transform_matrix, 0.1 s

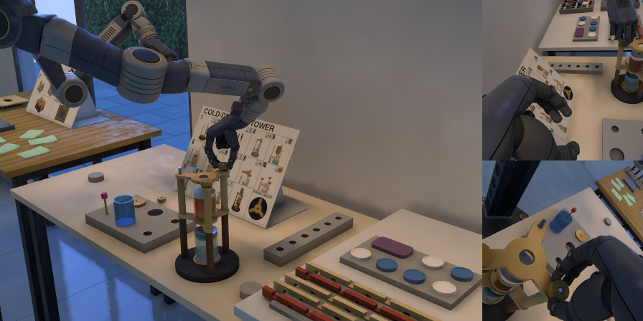R 530 -232 266, 0 0 -100, -69 72 0, 20, tips 15 30 124, 24 63 126, 6 66 126, -10 40 64, -21 39 58. L 463 158 396, -24 -35 -91, -82 58 0, 32, tips 15 -24 124, 24 -70 125, 6 -70 125, -10 -40 66, -21 -39 60. Base. Camera 130 -1524 772, 31 89 -35, 94 -33 -2
right matrix: -0.722 -0.692 0.001 0.530 -0.691 0.722 0.002 -0.232 -0.002 0.001 -1.000 0.266; gripper: 0.020; thumb: 0.015 0.030 0.124; index: 0.024 0.063 0.126; middle: 0.006 0.066 0.126; ring: -0.010 0.040 0.064; little: -0.021 0.039 0.058
left matrix: -0.523 -0.817 -0.244 0.463 -0.739 0.577 -0.348 0.158 0.425 -0.001 -0.905 0.396; gripper: 0.032; thumb: 0.015 -0.024 0.124; index: 0.024 -0.070 0.125; middle: 0.006 -0.070 0.125; ring: -0.010 -0.040 0.066; little: -0.021 -0.039 0.060
base: 0.000 0.000 0.000

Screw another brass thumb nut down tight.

right matrix: -0.862 -0.507 0.000 0.530 -0.507 0.862 0.001 -0.231 -0.001 0.001 -1.000 0.266; gripper: 0.005; thumb: 0.016 0.039 0.122; index: 0.023 0.058 0.124; middle: 0.006 0.061 0.123; ring: -0.010 0.040 0.061; little: -0.020 0.039 0.055
left index: 0.024 -0.071 0.125; ring: -0.010 -0.040 0.065
